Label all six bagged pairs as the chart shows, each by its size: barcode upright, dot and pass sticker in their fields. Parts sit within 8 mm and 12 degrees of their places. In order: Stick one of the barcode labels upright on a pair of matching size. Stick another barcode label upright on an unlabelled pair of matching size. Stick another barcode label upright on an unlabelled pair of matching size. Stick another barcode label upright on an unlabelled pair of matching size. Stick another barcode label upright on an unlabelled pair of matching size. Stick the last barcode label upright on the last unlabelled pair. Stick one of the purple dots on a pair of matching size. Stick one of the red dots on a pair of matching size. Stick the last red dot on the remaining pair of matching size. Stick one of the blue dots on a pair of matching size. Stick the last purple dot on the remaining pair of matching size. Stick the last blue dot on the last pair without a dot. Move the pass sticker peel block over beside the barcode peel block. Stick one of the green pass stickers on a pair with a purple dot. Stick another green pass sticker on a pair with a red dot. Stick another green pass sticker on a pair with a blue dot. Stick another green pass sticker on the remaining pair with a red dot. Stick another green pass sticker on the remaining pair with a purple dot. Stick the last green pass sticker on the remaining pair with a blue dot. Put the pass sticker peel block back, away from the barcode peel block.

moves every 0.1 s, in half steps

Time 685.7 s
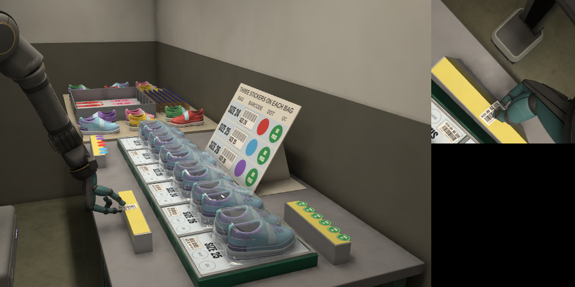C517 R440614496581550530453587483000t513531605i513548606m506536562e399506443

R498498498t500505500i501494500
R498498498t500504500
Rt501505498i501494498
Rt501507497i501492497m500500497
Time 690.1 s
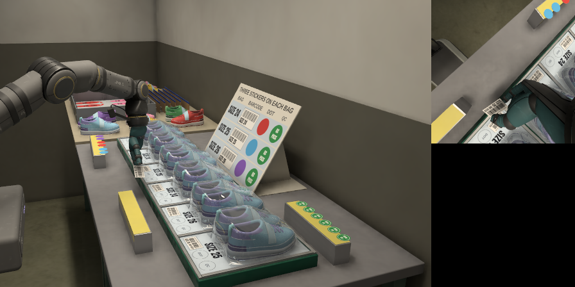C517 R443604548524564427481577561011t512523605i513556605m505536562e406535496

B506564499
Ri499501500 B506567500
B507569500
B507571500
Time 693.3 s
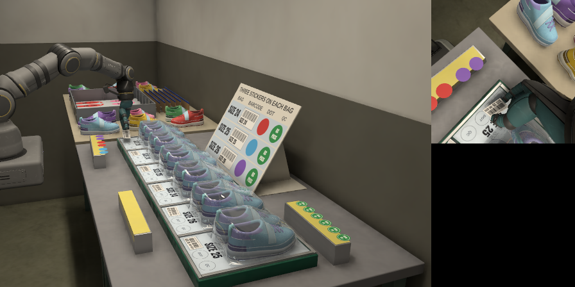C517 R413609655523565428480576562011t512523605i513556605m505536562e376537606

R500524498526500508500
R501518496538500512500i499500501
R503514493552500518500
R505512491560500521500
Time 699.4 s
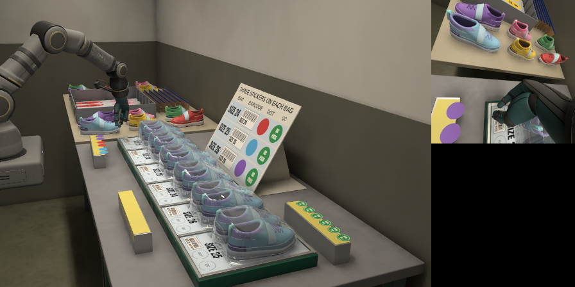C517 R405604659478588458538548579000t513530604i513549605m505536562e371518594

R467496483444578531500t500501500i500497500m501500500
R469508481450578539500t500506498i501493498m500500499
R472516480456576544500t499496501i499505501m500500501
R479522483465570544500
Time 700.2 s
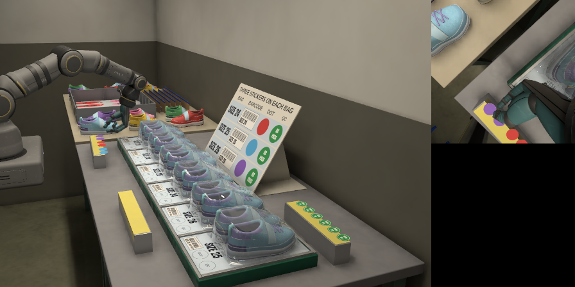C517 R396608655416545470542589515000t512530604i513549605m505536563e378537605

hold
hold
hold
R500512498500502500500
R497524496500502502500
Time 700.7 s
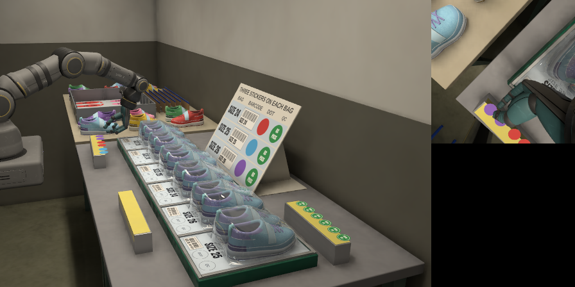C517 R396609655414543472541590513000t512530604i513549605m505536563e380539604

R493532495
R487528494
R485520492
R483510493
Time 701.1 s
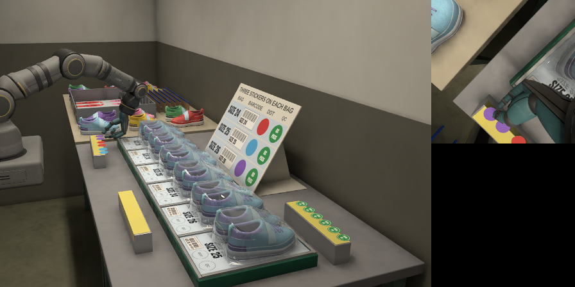C517 R394614654414542472540591513000t512530604i513549605m505536563e380540604

R485504492
R487498494
R491494495
R496488499
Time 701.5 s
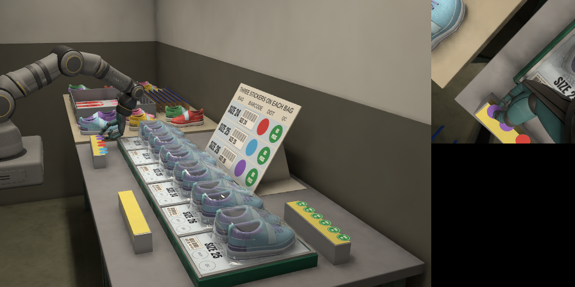C517 R391615653414542472540591513000t512530604i513549605m505536563e379537604

R500482498
R501476496500498500500
R509468482501494496500
R521464466504486489500
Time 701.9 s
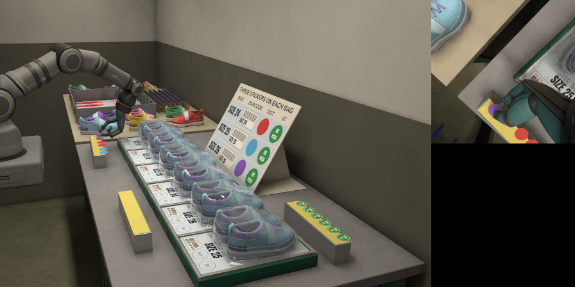C517 R391611653414543471541590514001t512530604i513549605m505536563e378535603

R537466443508480485500
R550472423507474481500
R565478400509472478500
R572480385511468478500
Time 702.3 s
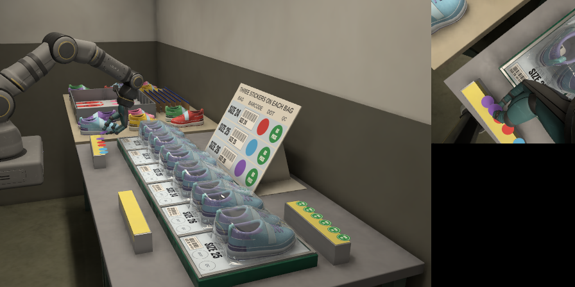C517 R400606640424553462548585524001t512530604i513549605m505536563e377525596

R577484376515468477500
R579488374515466477500
R580494371517466477500
R580496371517466479500
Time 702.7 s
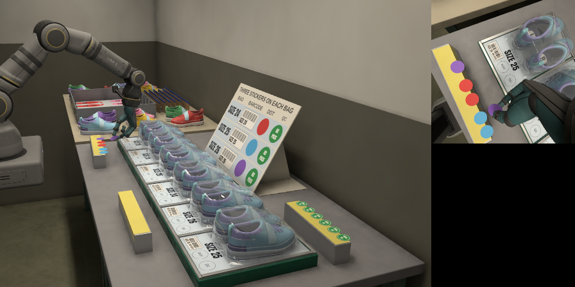C517 R414605618441567454552574542001t512530604i513549605m505536563e375516585

R580498371517466479500
R580502371517468481500
R580504369519468481500
R578508370521466482500
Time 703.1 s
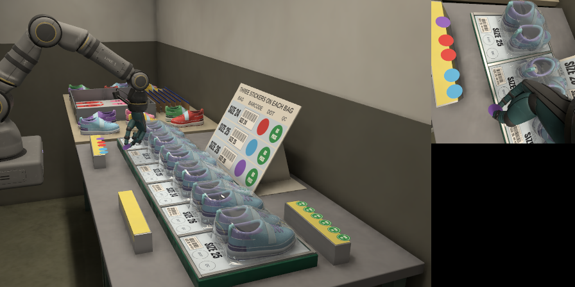C517 R429605595459578453550563560001t512530604i513549605m505536563e376512573

R575510376521466482500
R570514385522468484500
R561516401520470487500
R551520415518474489500
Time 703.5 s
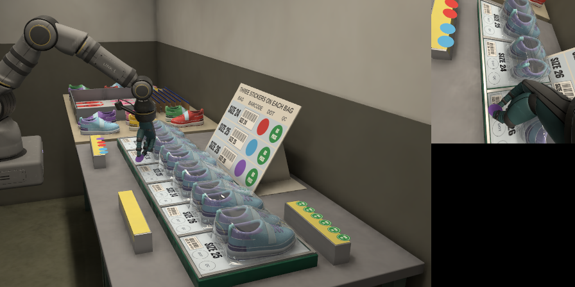C517 R442608575476587458542549576001t512530604i513549605m505536563e379513561

R536522437515478492500
R525522457511484494500
R513516478
R505508491504496497500
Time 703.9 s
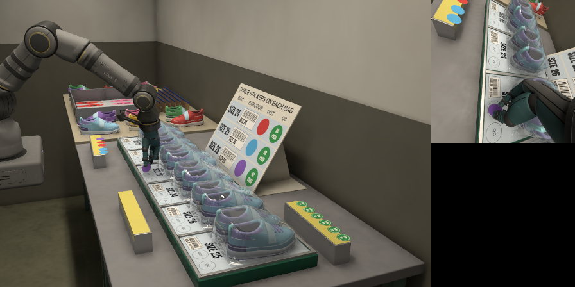C517 R447612566484591462535541584001t512530604i513549605m505536563e383517555

hold
hold
hold
hold
hold
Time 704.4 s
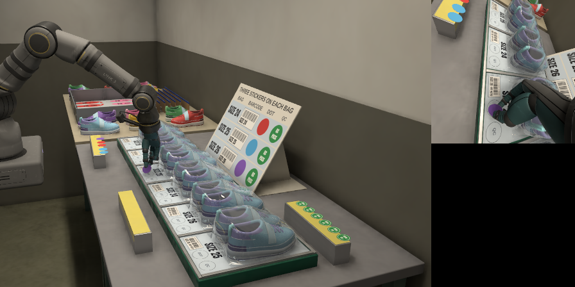C517 R447612566485592463535540585001t512530604i513549605m505536563e382517554

R502510500513498496500
R502518500527498490500
R502520498538498486500
R499516496542500483500e490514425
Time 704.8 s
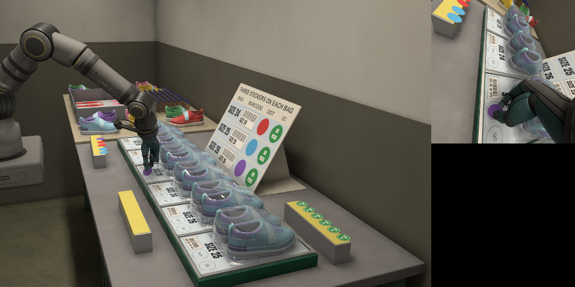C517 R448615566491597478536524590001t512529604i513549605m505536563e382518549

R499510496542500483500e487518419
R499506494542502483500
R499504494536500484500
R499504494530500487500t500501500
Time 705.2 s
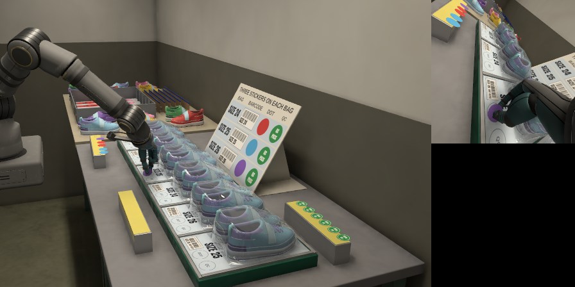C517 R448616566501600501537499593001t512529604i513550605m505536563e380521535

R499502496519500491500t501506498i501495498m500500499
Rt501508498i501493498m500500497
R500504502504500499500t501508498i501492498
Rt501506499i501495499m500500497
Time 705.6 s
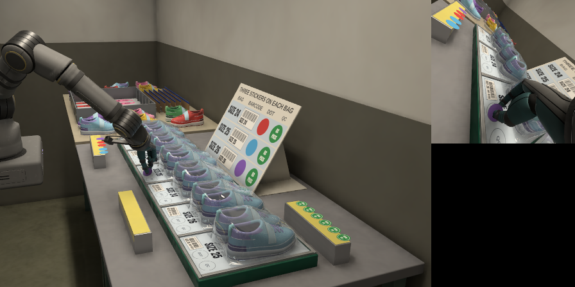C517 R448616566504600507537492592000t513530604i513548605m505536560e378523530

hold
Rt500500499i499506500m500500501
Rt500500499i499508500m500500501
Ri499508499
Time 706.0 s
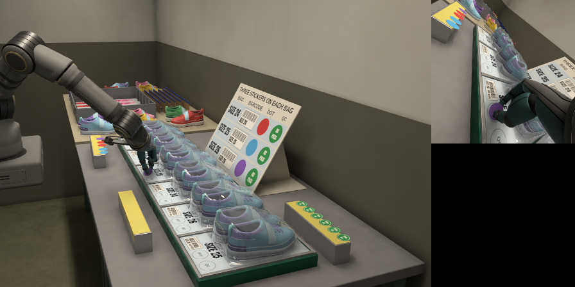C517 R448616566503600508537492592003t513530603i513554605m505537560e378523530

Rt500500501i499508499
Ri499508499
Ri499510499
Ri498512499
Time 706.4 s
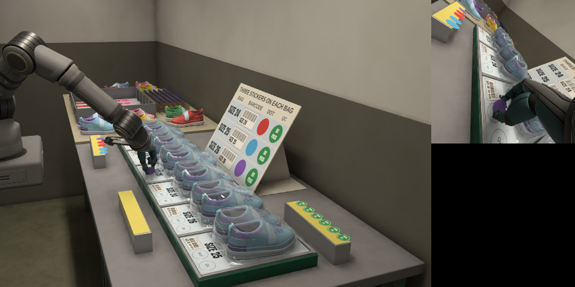C517 R448616566503600508537492592008t513530604i512565604m505537560e379523530

Ri498510501
Ri499502502
Ri501493502
hold
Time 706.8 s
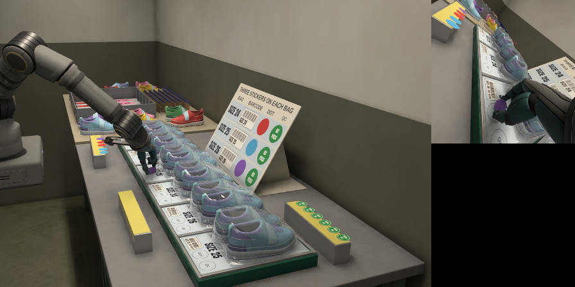C517 R448616566503600508537492592009t513530605i511567606m505537560e379523530

Ri501494500
hold
hold
hold
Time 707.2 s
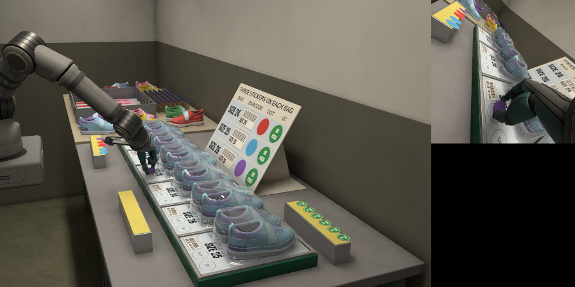C517 R448616566503600508537492592007t513530605i512563605m505536560e379523530

R502498502485500507500
R503494506470500513500
R503492506471500511500
hold
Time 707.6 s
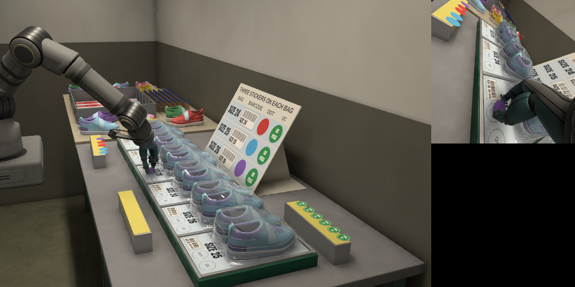C517 R448616566498600494537506593007t513530605i512563605m505536560e380520537

hold
R500500500
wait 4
R500500502
hold
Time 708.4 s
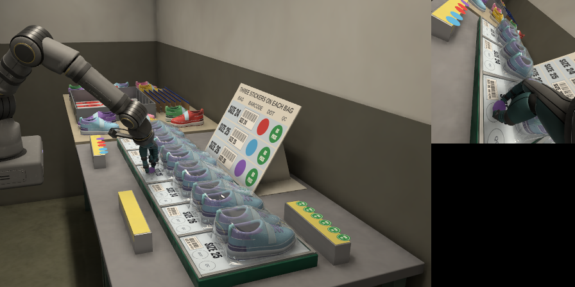C517 R448616567498600493537507592007t513530605i512563605m505536560e380520538

hold
hold
Ri504497500
Ri505491500
Ri505492500
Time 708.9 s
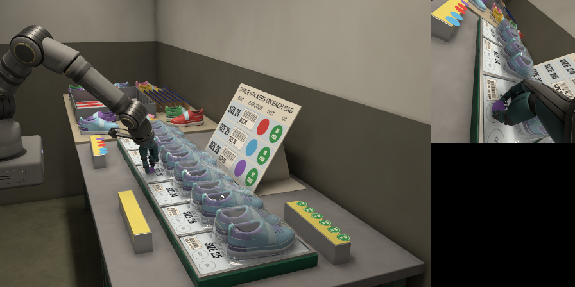C517 R448616567497600493537507592005t513530605i515560606m505536560e380520538

hold
hold
hold
hold
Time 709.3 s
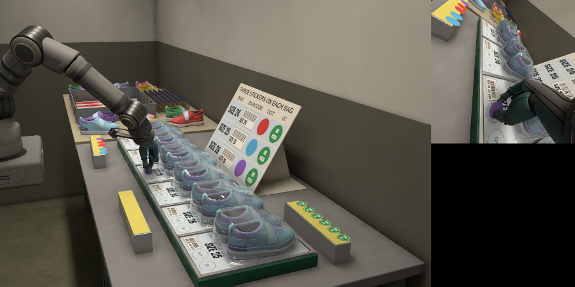C517 R448616567497600493537507592003t513530605i518555605m505536560e380520538

hold
hold
R500502498510500496500
R499504496521500493500
R499506494529500489500
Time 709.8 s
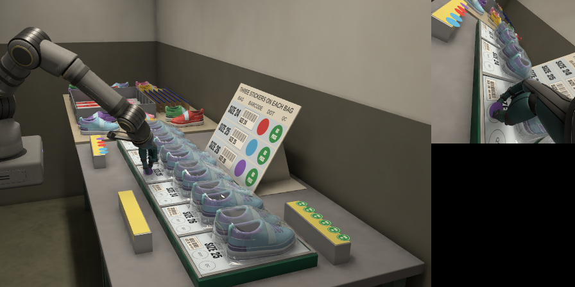C517 R448616567500600500537500593003t513530605i518555605m505536560e380521535

R499506494530500487500
R501504496521500491500
R502504498512500496500i500499500
Rt500499500i500498499
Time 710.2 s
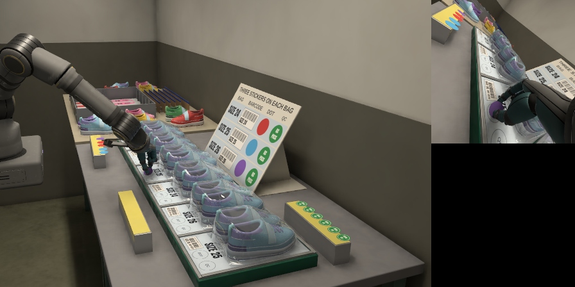C517 R448616566505599512537487592003t513530604i518556606m505536560e378525528

Ri499497499
Ri499496499
Ri499496499
R500506500498500500500
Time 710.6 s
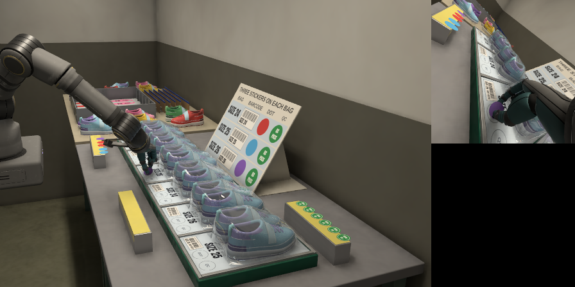C517 R448616566505599512537487592003t513530604i517554605m505536560e378525528

R500508500496500501500
hold
hold
hold
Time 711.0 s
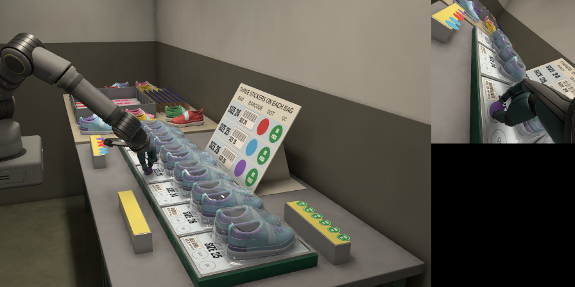C517 R448616566505599511537488592003t513530604i517554605m505536560e378524528

Ri499510500
Ri499508499
R500508500i499508498
Ri500509498
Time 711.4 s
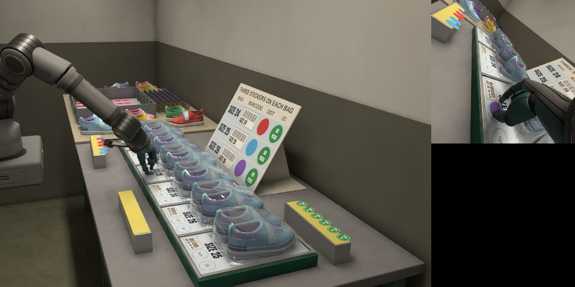C517 R448617566505599511537488592006t513530604i516562604m505536560e378525528

Ri501504500
Ri501500501
hold
Ri500498501
hold
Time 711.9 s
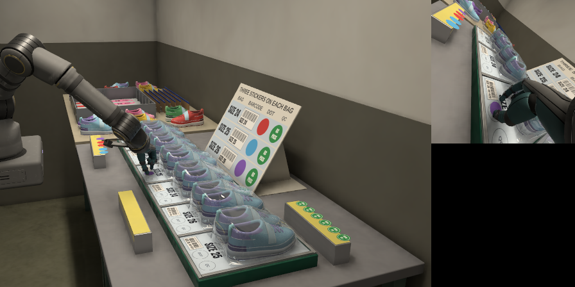C517 R448617566505599511537488592007t513531604i517564605m505536560e378525528

hold
R504500512502500500500
R507498521504500499500
R507500521
R504506513
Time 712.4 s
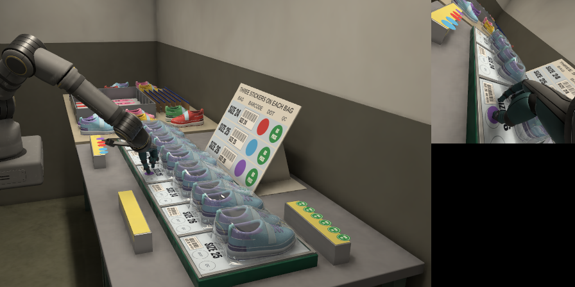C517 R449616569505599512537487592009t513529604i517564605m505536560e379525529

hold
R503504504
R503494504494500503500
R503482506490500504500
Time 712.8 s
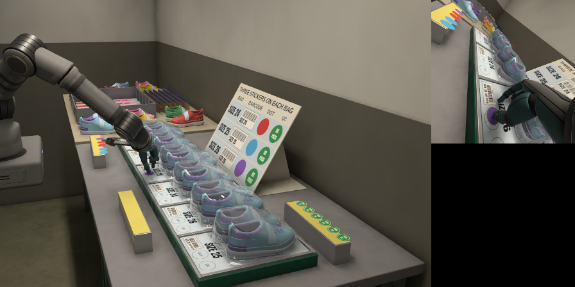C517 R449616569504599511537488592009t513529604i517564605m505536560e379525529

R503480504490500504500
hold
Ri501499501
R500498500
hold
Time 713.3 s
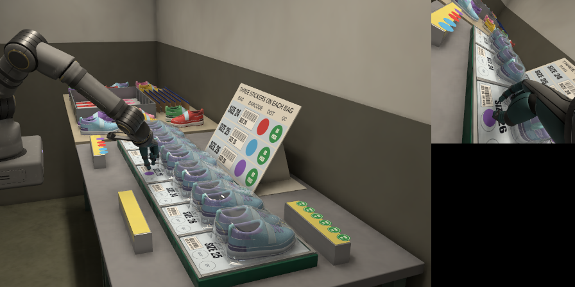C517 R449614569503600508537492592008t513529604i517563606m505536560e379522532

R498496502498500500500i496500500m500500503
R492486513490506504500i495494500
R483474531481514507500i496489500m500500502
R470468553470524513500i499487500
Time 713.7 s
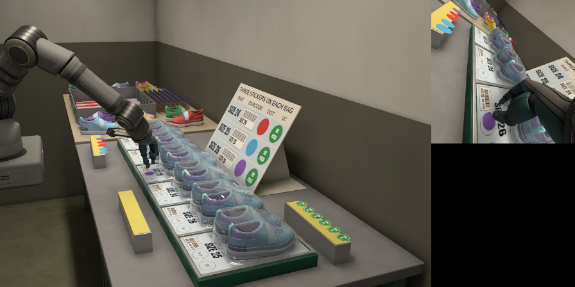C517 R448612571501600503541497591005t513529604i513558606m505536563e378519536

R457468572464528518500t500505499i500495499
R444472592461532525500t501515495i502488495m500500498
R434474606460536527500t500501500i501495499m500500499
R430478615458538531500t501504498i502490497m500500498
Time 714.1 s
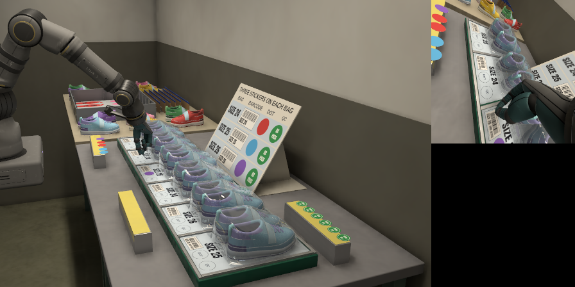C517 R438607585486597481555524580000t513537603i514547604m505536561e372508556

R428482617459538533500t500503498i501491497m500500497
R428488617461538535500t500495501i499504501m500500501
R428492617461538537500i499505502
R428498615464538538500
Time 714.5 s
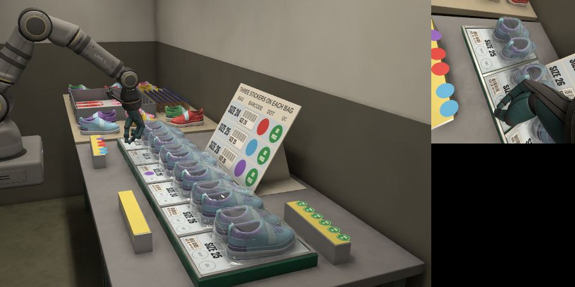C517 R424604605461585465563553557000t513532603i514547604m505536561e370508573

R427504613466538542500
R430508605471538543500
R433512596475538545500
R440516581478534542500
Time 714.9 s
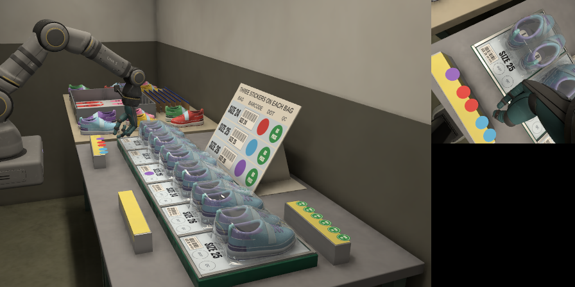C517 R411604624433564463556577530000t513530604i514549605m505536562e376517587

R450520565484530537500
R463524545489524530500
R474524529492518524500
R486516512494512515500
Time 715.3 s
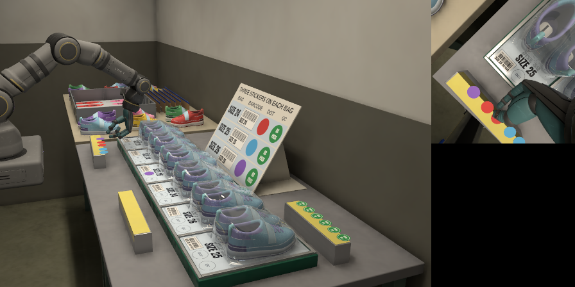C517 R403608634416546470543589515000t513530604i514549605m505536562e381527594

R493508505
hold
R500500498
hold
hold
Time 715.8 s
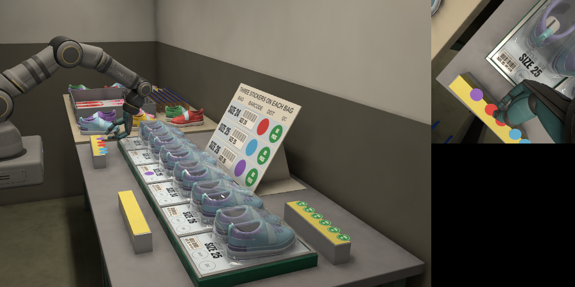C517 R402609635414543471541591512000t513530604i514549605m505536562e382529594

hold
hold
R501498496
hold
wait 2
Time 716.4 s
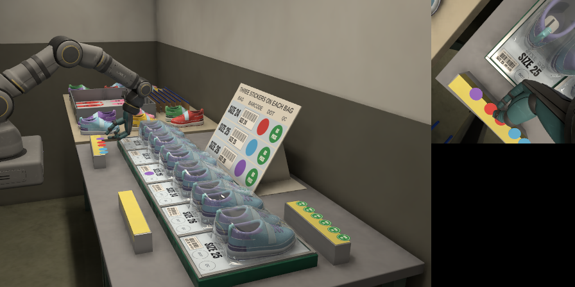C517 R402609635414543471541590513000t513530604i514549605m505536562e382529594

hold
R500512500502500502500
R500524500
R493530497502500502500
R489526496
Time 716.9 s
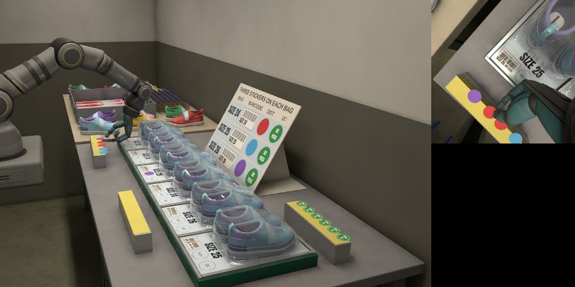C517 R402612635414542472540591513000t513530604i514549605m505536562e383530594

R485518492
R485510492
R485504492
R487500494
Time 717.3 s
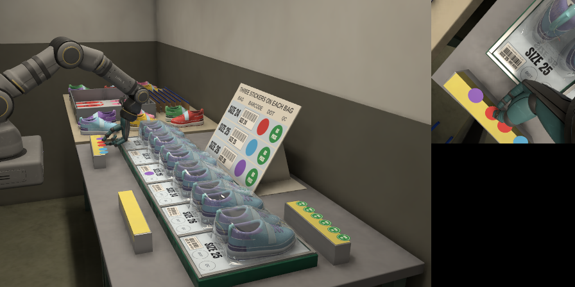C517 R399615634414542472540591514000t513530604i514549605m505536562e382529594

R491494497
R496490499
R498482498
R501476496500502498500
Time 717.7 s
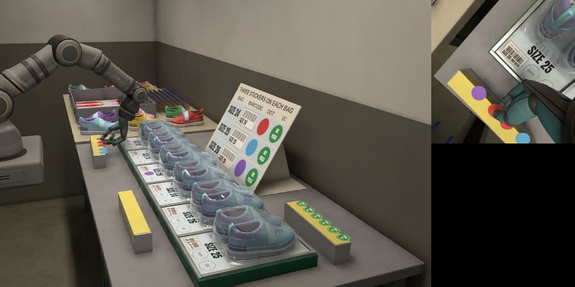C517 R397613634414542472540591514000t513530604i514549605m505536562e381528594

R512464486503514491500
R526458473505528481500
R547458454507542470500
R565466437506552463500
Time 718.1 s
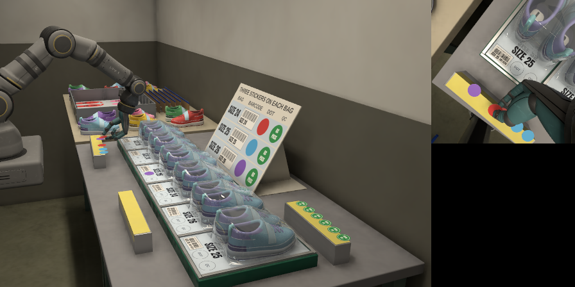C517 R401607630415551485550586509000t513530604i514549605m505536562e378520588

R586476419501560455500
R599486409496566452500
R601498409492568451500
R595508414488568451500
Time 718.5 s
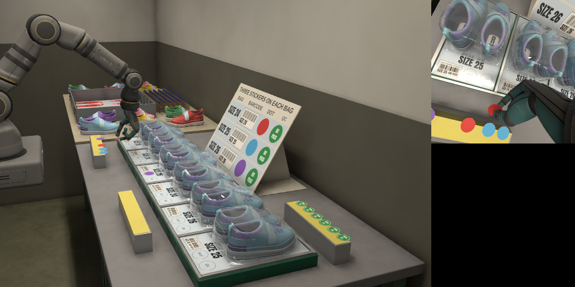C517 R418605616433573515571568484000t513530604i514549605m505536562e371511580

R581518426485562456500
R565524441482554462500
R544528460483542470500
R526530475486532478500
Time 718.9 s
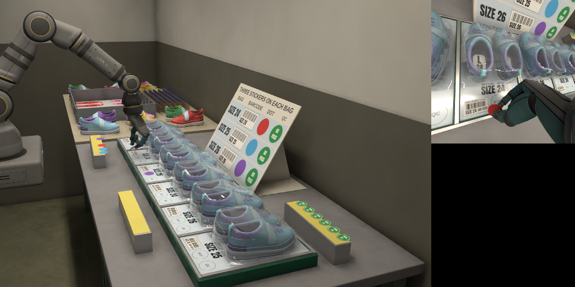C517 R431609605460588526574548453000t513530604i514549605m505536562e369510581

R514522488492518485500
hold
R502502500498502498500
R500500500
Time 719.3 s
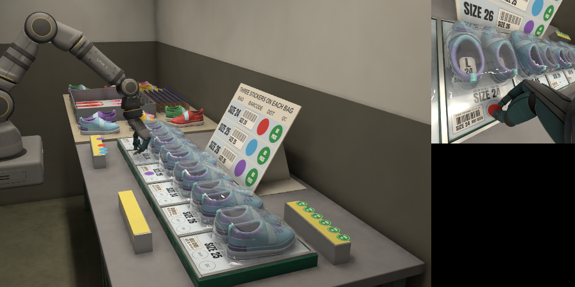C517 R433612604467591525573541446000t513530604i514549605m505536562e369511583

hold
hold
R500506498495500493500
R500514498485500480500
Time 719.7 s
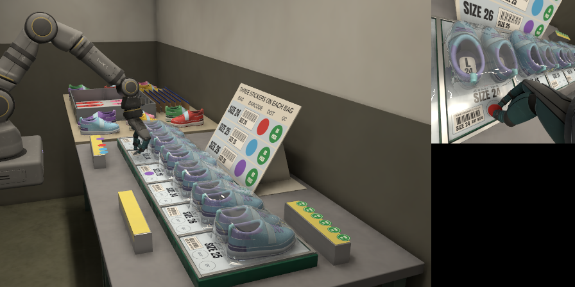C517 R433612604468592524573540445000t513530604i514549605m505536562e369511584

R500518500475500470500
R498518502472500464500
R496512503472500464500
R496508503474500464500
